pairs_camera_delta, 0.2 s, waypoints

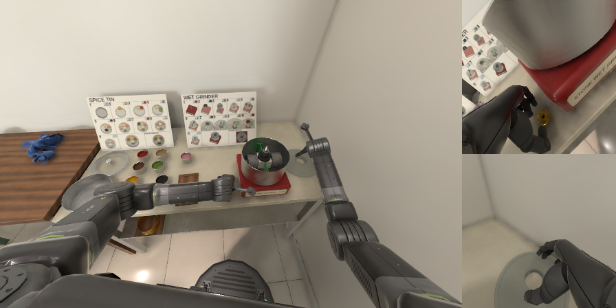R 379 -8 792, -19 30 93, 92 -29 28, 76, tips 15 1 125, 24 92 126, 6 92 126, -10 40 66, -22 39 60. L -4 176 721, 0 68 73, -11 72 -68, 28, tips 16 -17 107, 16 -76 108, 6 -43 74, -10 -40 66, -21 -39 60. Base. Head 7 47. Camera 662, 0 -68 -73

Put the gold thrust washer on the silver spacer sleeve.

R: position x=+0 y=+0 z=+0 grip=-1 thumb thumb_x=+0 thumb_y=+0 thumb_z=+0 index index_x=+0 index_y=+0 index_z=+0 middle middle_x=+0 middle_y=+0 middle_z=+0 ring ring_x=+0 ring_y=+0 ring_z=+0 little little_x=+0 little_y=+0 little_z=+0 | L: position x=+0 y=+12 z=+12 rotation rx=+0.4 ry=+0.0 rz=+0.0 thumb thumb_x=-1 thumb_y=+0 thumb_z=+0 index index_x=+0 index_y=+0 index_z=+0 middle middle_x=+0 middle_y=+0 middle_z=+0 ring ring_x=+0 ring_y=+0 ring_z=-1 little little_x=+0 little_y=+0 little_z=+0 | base forward=+0 left=+0 turn_left=+0.0
